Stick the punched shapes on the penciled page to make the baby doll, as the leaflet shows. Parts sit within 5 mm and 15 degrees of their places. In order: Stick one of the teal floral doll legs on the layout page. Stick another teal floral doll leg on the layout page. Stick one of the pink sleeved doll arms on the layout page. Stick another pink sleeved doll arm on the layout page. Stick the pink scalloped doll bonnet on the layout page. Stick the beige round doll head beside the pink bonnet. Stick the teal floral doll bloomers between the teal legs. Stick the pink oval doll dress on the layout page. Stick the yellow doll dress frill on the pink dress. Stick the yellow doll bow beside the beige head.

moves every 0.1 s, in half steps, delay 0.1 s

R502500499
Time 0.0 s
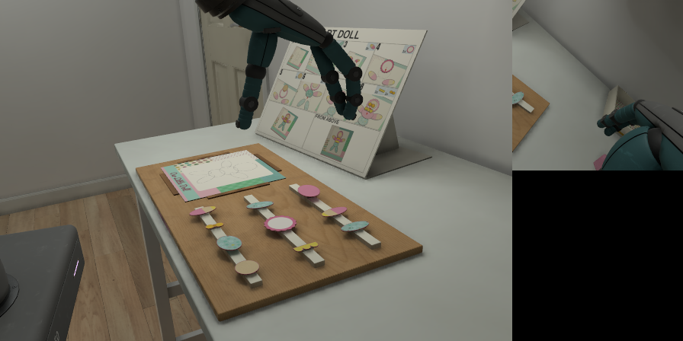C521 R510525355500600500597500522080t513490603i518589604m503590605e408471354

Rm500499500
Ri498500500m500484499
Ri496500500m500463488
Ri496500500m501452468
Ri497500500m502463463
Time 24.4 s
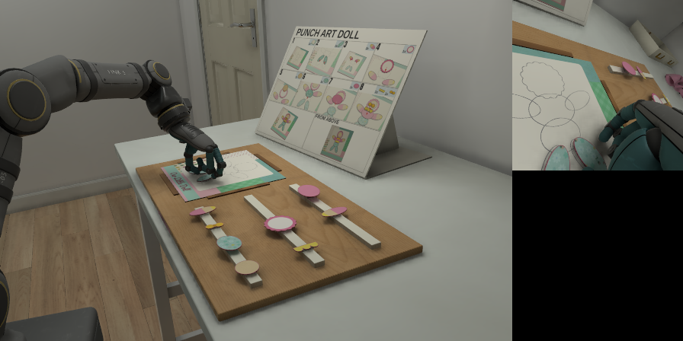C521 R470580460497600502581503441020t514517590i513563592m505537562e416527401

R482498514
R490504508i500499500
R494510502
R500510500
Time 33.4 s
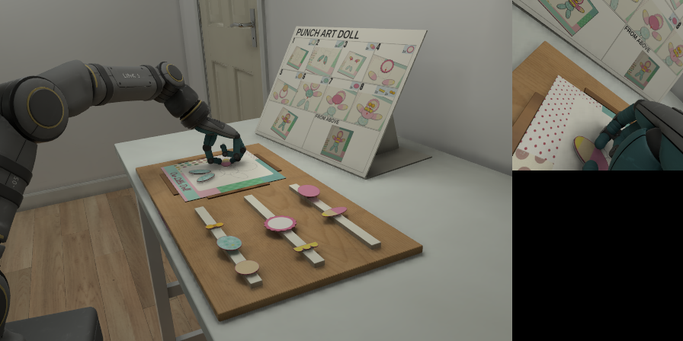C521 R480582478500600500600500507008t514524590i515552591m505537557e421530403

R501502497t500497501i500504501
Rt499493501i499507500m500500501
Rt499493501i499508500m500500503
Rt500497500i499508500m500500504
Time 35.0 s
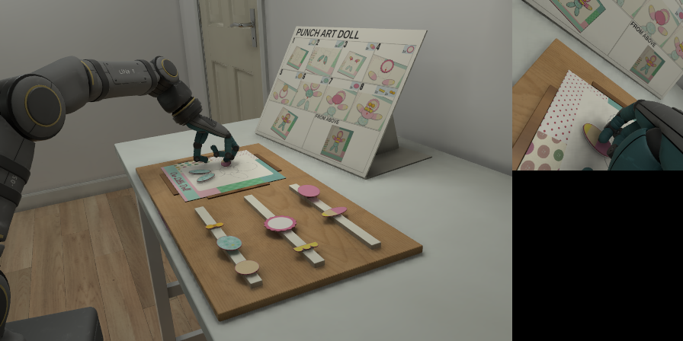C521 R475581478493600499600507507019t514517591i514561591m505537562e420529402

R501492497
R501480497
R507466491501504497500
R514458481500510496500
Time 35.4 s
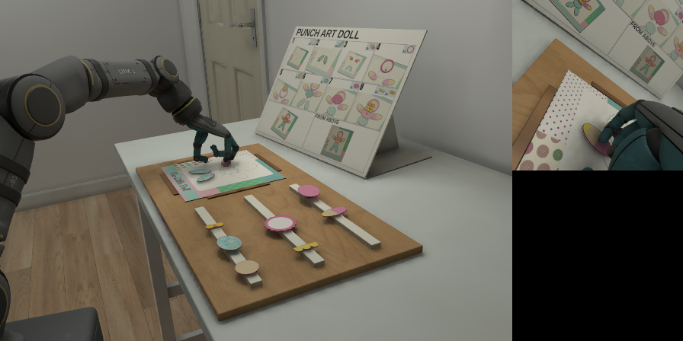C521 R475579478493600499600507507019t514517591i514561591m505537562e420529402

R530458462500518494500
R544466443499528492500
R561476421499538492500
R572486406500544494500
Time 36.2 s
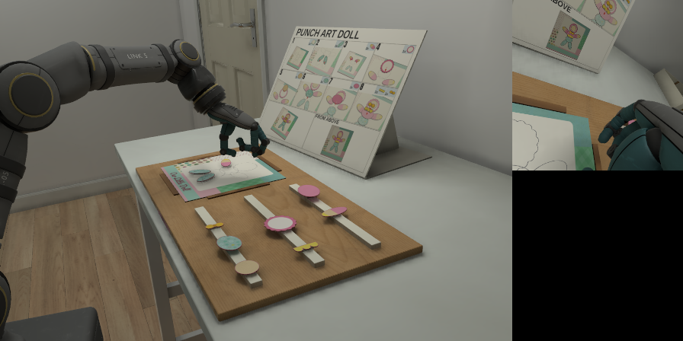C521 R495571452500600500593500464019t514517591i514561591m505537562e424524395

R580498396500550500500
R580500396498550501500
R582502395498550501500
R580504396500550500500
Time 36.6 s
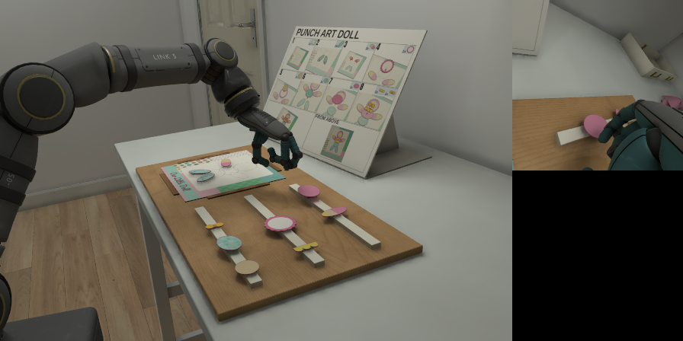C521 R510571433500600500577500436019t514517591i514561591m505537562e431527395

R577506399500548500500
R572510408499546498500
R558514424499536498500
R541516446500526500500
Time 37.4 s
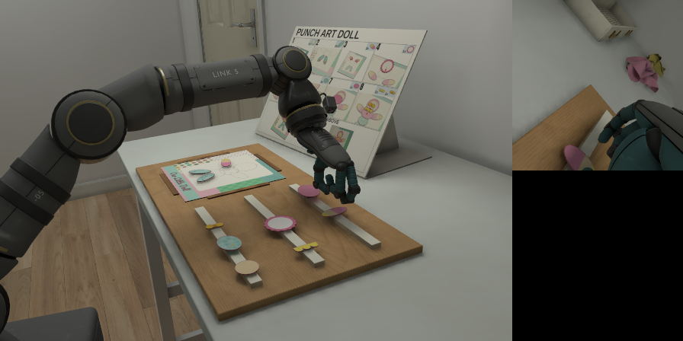C521 R527575410500600500547500412019t514517591i514561591m505537562e445535394

hold
R499510498
R497520499499498498500
R497524499
R497522499500496500500
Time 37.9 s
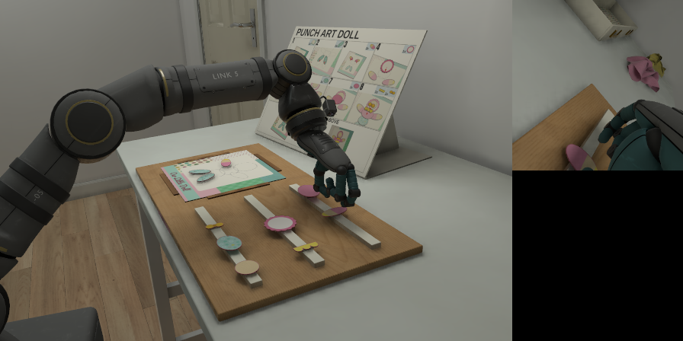C521 R527577410500600499548499412019t514517591i514561591m505537562e443534394

R499518498
R499514498
R501508497
R501506497
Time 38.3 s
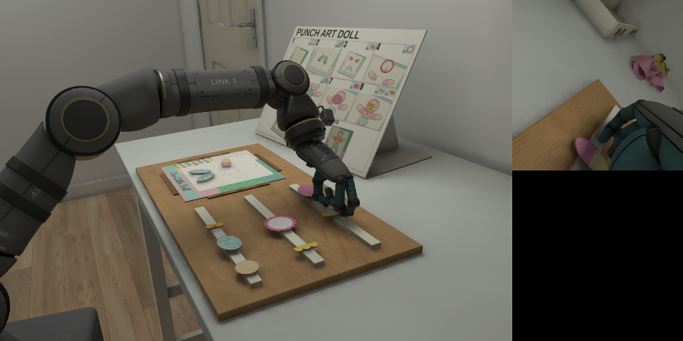C521 R527580410500600500549500413019t514517591i514561591m505537562e443534394

hold
hold
hold
Rt500502500i500497500
Rt500504500i500495500
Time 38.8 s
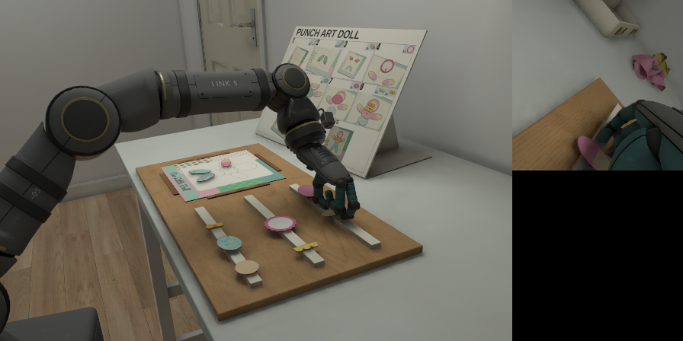C521 R527581410500600500549500413019t514517591i514561591m505537562e443534394

hold
Rt501504500i501495500
Ri501495500
Rt500502500i500495500
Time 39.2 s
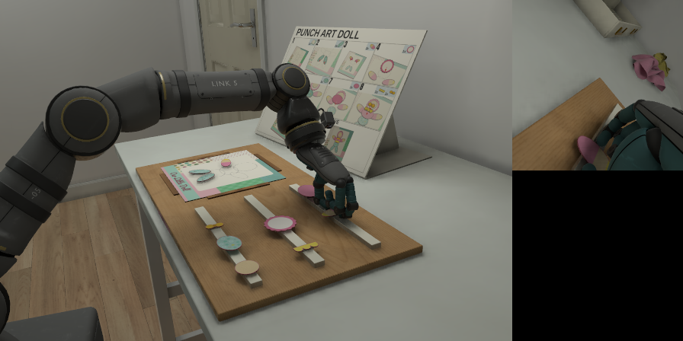C521 R527581410500600500549500413011t515522591i515554592m505537562e443534394

Rt500502500i499500500
Rt500503500i500501500
Rt500499499i500499499
R500500500t500501499i501495499m500500499
Rt500501498i501494498m500500497
R500496500t500502499
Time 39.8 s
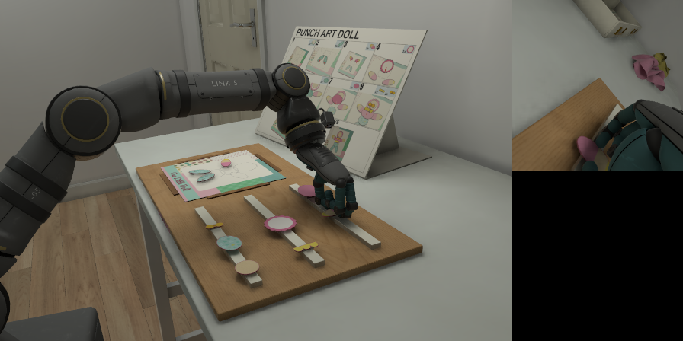C521 R527581410500600500549499413009t514523590i515553591m505537561e443534394

R500494500t500502499m500500497
R500488500t500503499m500500497
R499480498
R497470503500494500500m500500497
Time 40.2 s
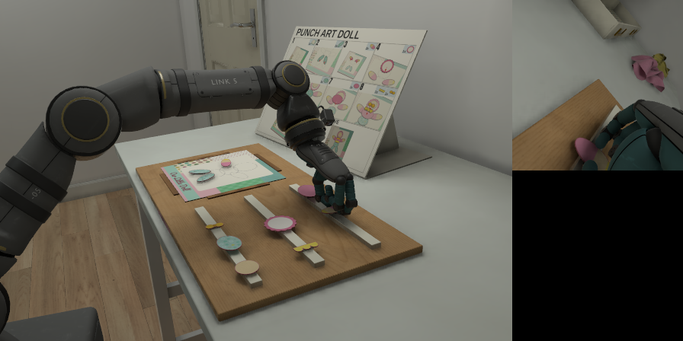C521 R527579410500600500549500413008t515524590i515553591m505537557e443534394

R491464510500488500500
R481466523500474500500
R471470536500462500500
R462478550500448500500
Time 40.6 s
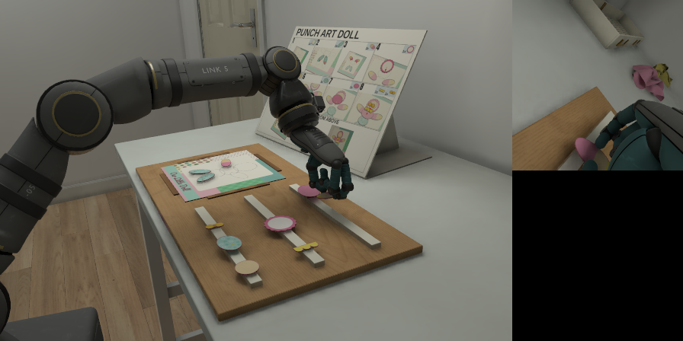C521 R524573414500600500561499421008t515524590i515553591m505537555e439529393

R453486560500438500500
R449494566500432500500
R448498567500430500500
R448500567500430500500
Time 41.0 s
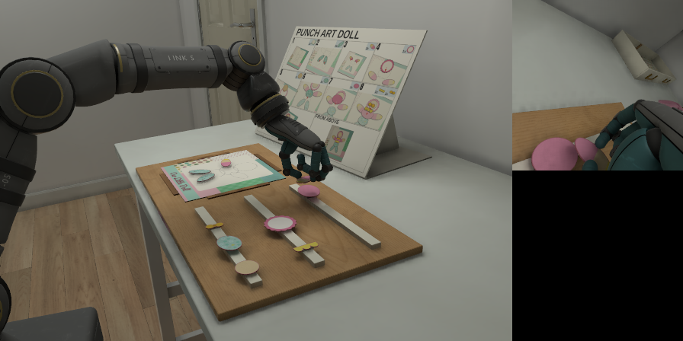C521 R515571426501600499588499452008t515524590i515553591m505537555e429521388

R449498566500430500500
R449498566501430502500
R449498566501430502500
R448500567501432502500
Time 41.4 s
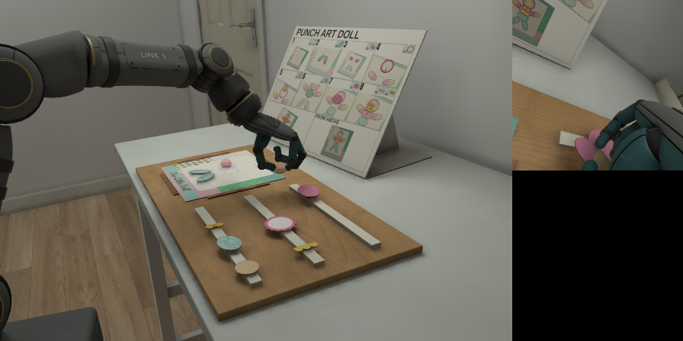C521 R506571439500600499600500495008t515524590i515553591m505537555e424517382

R449500566503432501500
R449502566503430501500
R451504565502430499500
R450510564500432500500
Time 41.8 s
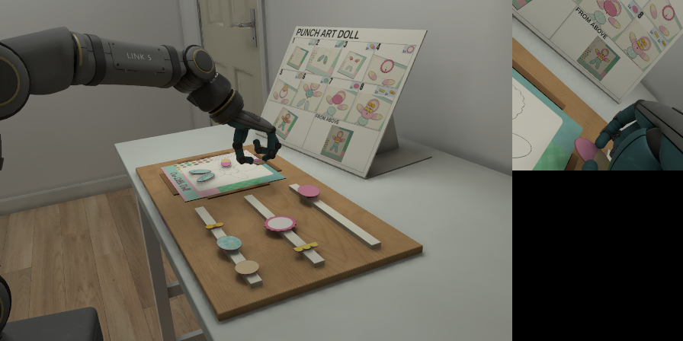C521 R496572451501600500592500538008t515524590i515553591m505537555e422515379

R455514559500438500500
R464522545501450502500
R476526531501466502500
R487520516501482502500
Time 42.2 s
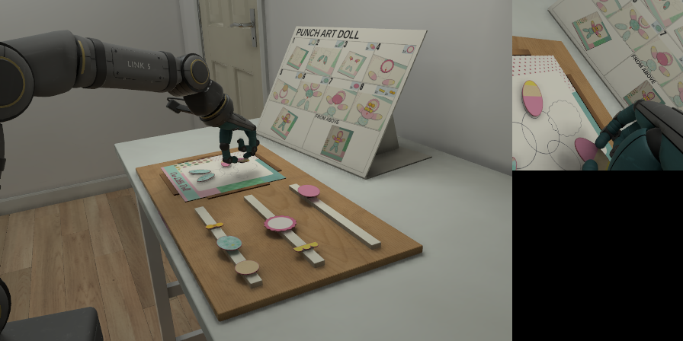C521 R488576461501600499574500568008t515524590i515553591m505537555e424516380

hold
hold
hold
R501508497503500501500
R503516497
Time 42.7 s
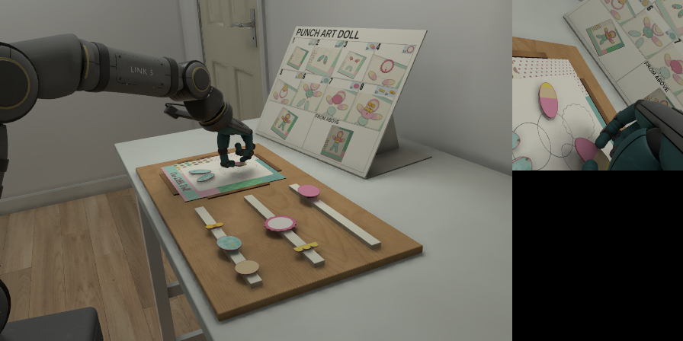C521 R488577462500600500572500569008t515524590i515553591m505537555e424516380

R504522498i500496499
R502522499500498500500t500502499i500497499
R502518499
R501512497t500501499m500500501
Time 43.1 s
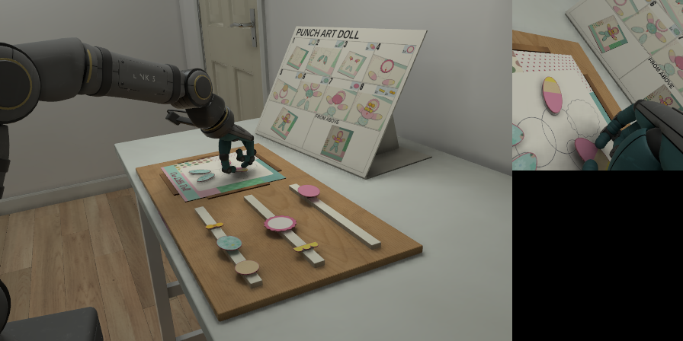C521 R488581462500600500572500570008t515524590i515553592m505537555e425516380

R501508497
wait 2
Ri500498500
Rt500501500i500499500
Rt500499500i500501500
Rt500498500
Rt500497500i500502500
Rt499496500i499504500
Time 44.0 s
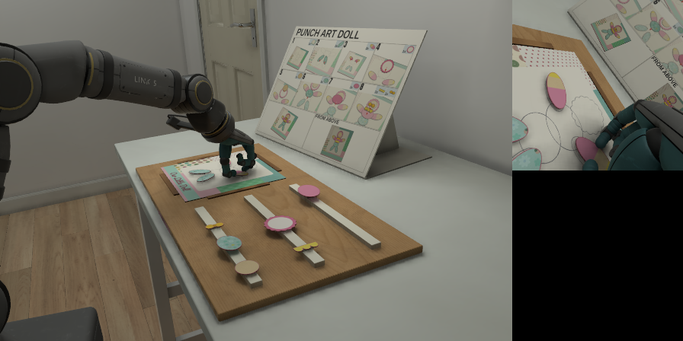C521 R488582461500600501572499570009t515524590i515553591m505537556e425516380

Rt499494501i499508501m500500501
R500502500t499490502i498516501m500500503
Rt499492501i498515501m500500505
Ri499507500
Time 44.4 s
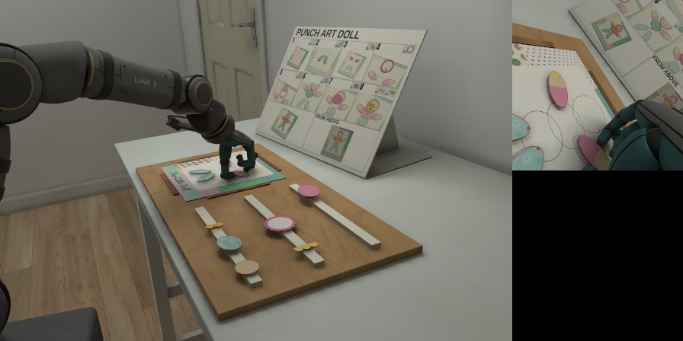C521 R488582461500600500572500570022t514516591i513564591m505537558e425516381

Rt499497500m500500503
Rt499498500
R501498497i500499500m500500501
R501492497i500499500
R498484496t500500499i500499500
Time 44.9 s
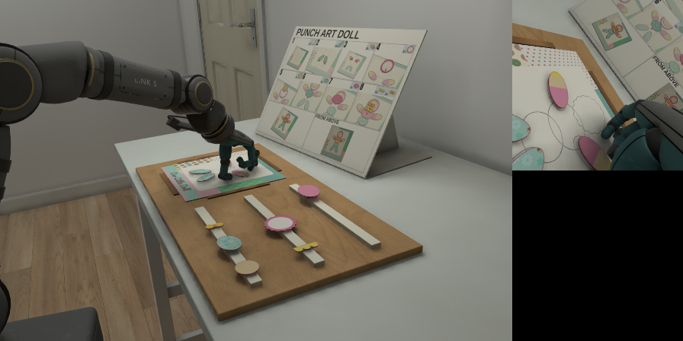C521 R488582461500600500572500570028t512512591i513568591m505537562e425516380

R486484486495500504500i500499500
R474488474492500508500t501501500
R474496474492500508500
R482502482
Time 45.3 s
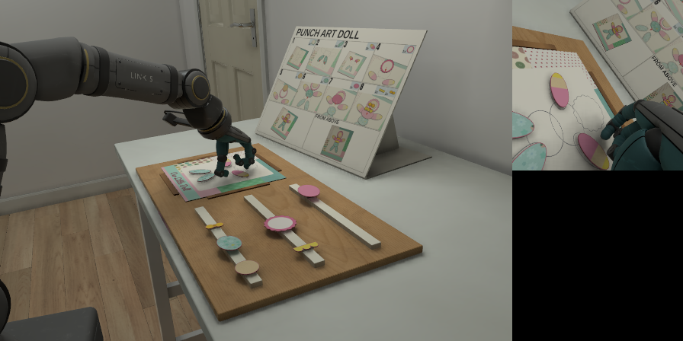C521 R485580459497600497572504570027t513512590i513567591m505537562e423515378

R492506490
R496510495
hold
hold
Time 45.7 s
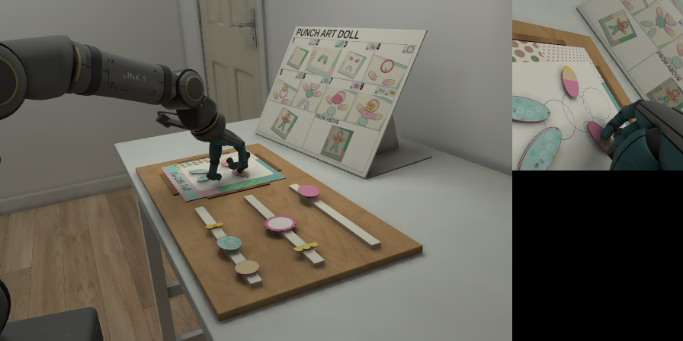C521 R483581457496600496572505570027t513512591i513567591m505537562e422514377

R502492499
R501480497
R504466490502494499500
R508458477504486498500
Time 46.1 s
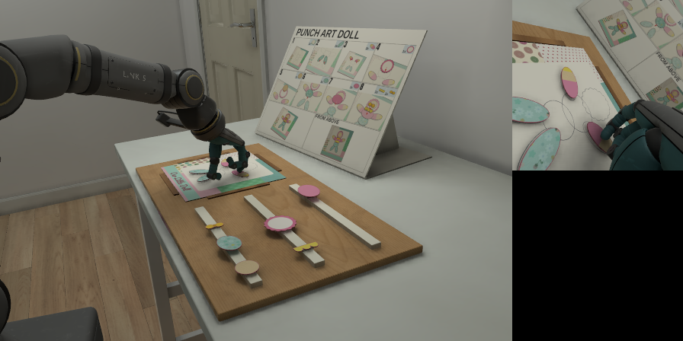C521 R483579457496600496572505570027t513512591i513567591m505537562e422514376

R519460457505474496500
R528466437505460496500
R538478413503446497500
R544486396504434498500
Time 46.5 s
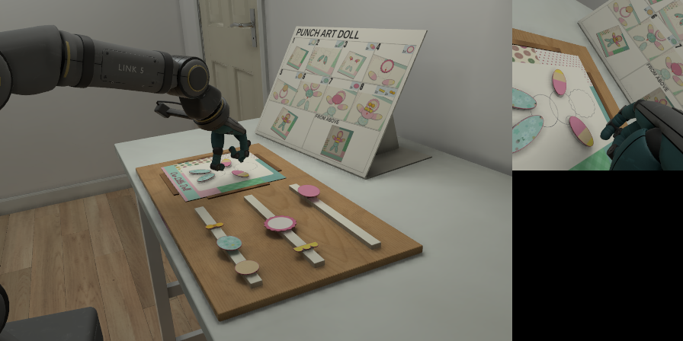C521 R488572446499600499553502585027t513512591i513567591m505537562e421512369

R547494388504428498500
R549496387504424498500
R551500386502424499500
R551504386500424500500
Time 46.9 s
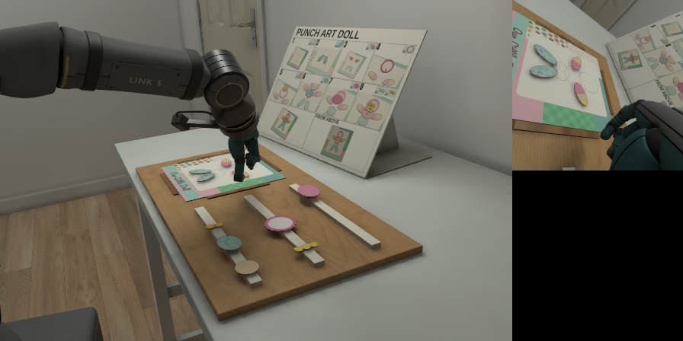C521 R495571429501600501516499599027t513512591i513567591m505537562e427513366

R549510389498428501500
R544514397498432501500
R535518416499446503500e564534504
R525518440499462503500
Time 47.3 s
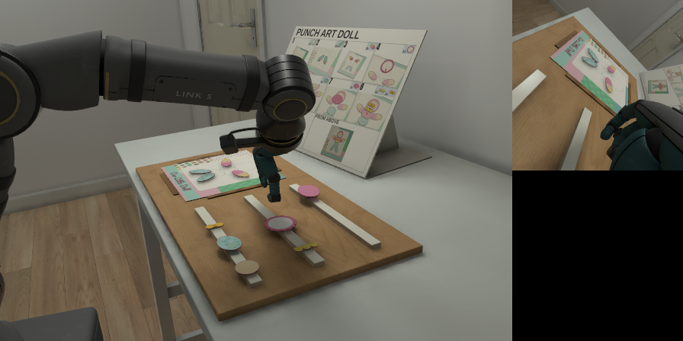C521 R504573409501600501472499596027t513512591i513567591m505537562e440518365

R512512467498478501500
R505506487
hold
hold
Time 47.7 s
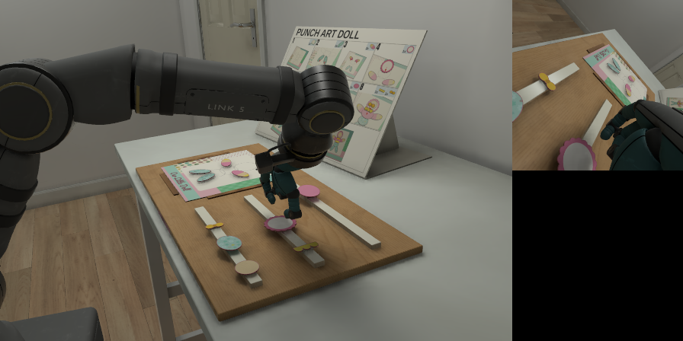C521 R506575404500600501459499591027t513512591i513567591m505537562e443520366

hold
R499510498t500497500i500503500
R499520498498502501500t500493504i500507504
R499526498t499494504
R499524498t500495503
